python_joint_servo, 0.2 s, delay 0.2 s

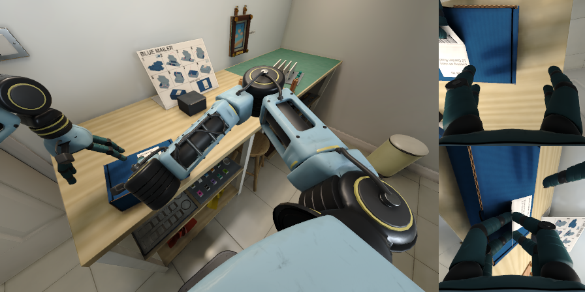R joints 101 25 -102 130 47 -94 110, 451 -38 897, 75 -4 -66, 66 -3 75, 0, tips 18 -5 130, 19 6 130, -19 6 130, -19 -5 130. L joints 90 24 -74 77 88 -103 -39, 534 92 923, 0 -5 -100, 4 100 -5, 112, tips 19 66 131, 19 -66 131, -19 -66 131, -19 66 131. Torso joints 574. Base. Head -36 47. Camera 119 -47 1274, 55 -40 -73, -59 -81 0
right.servo_j([1.760, 0.434, -1.779, 2.269, 0.817, -1.643, 1.912])
right.gripper.move(0.000)
right.move_thumb(0.018, -0.005, 0.130)
right.move_index(0.019, 0.006, 0.130)
right.move_middle(-0.019, 0.006, 0.130)
right.move_ring(-0.019, -0.005, 0.130)
left.servo_j([1.564, 0.414, -1.297, 1.351, 1.535, -1.790, -0.676])
left.gripper.move(0.112)
left.move_thumb(0.019, 0.066, 0.131)
left.move_index(0.019, -0.066, 0.131)
left.move_middle(-0.019, -0.066, 0.131)
left.move_ring(-0.019, 0.066, 0.131)
torso.move(0.574)
base.move(0.000, 0.000, 0.000)
head.move(-0.630, 0.818)

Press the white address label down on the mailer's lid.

right.servo_j([1.757, 0.433, -1.783, 2.268, 0.813, -1.642, 1.915])
right.move_thumb(0.018, 0.002, 0.126)
right.move_index(0.019, -0.009, 0.122)
right.move_middle(-0.019, -0.009, 0.122)
right.move_ring(-0.019, 0.007, 0.124)
left.servo_j([1.522, 0.314, -1.351, 1.312, 1.500, -1.711, -0.623])
left.move_thumb(0.019, 0.066, 0.132)
left.move_ring(-0.019, 0.067, 0.131)
torso.move(0.576)
